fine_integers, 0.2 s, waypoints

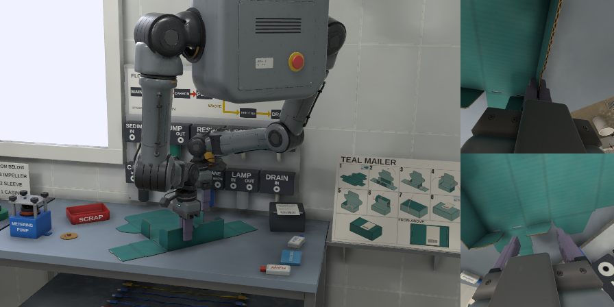R 503 -109 86, 0 0 -100, 100 3 0, 76. L 341 28 43, 1 0 -100, -100 -4 -1, 7. Base. Camera -1248 853 731, 83 -51 -23, -53 -85 1
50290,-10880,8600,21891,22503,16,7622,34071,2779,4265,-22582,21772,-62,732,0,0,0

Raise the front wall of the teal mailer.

50185,-10876,8562,21918,22476,27,7622,33876,2779,4169,-22606,21813,14,0,-1902,0,0
